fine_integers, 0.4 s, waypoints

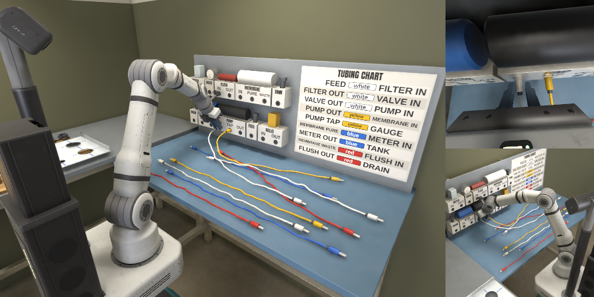R 676 200 96, 53 1 -85, 1 -100 0, 23. Camera -255 -664 531, 68 61 -40, 66 -75 -2
67566,19995,9571,-30127,-134,-8716,2303

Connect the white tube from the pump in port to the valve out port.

66232,19755,10580,-30204,247,-8732,2242
